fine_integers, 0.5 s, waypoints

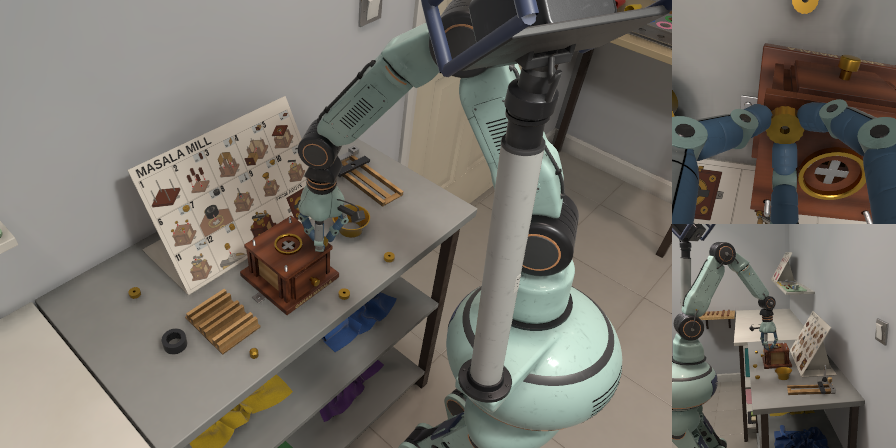R 371 164 121, 1 -1 -100, 35 94 0, 19, tips 0 -18 146, 16 9 147, -14 9 146. Base. Camera -310 814 1049, 51 -52 -68, -70 -71 2
37103,16377,12105,5529,30852,-100,1937,0,-1768,14618,1637,943,14651,-1403,868,14610,0,0,0

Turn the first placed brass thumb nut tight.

36991,16173,11976,21550,22740,-61,489,0,-681,14133,218,166,13945,-256,76,13991,-60,-11,3
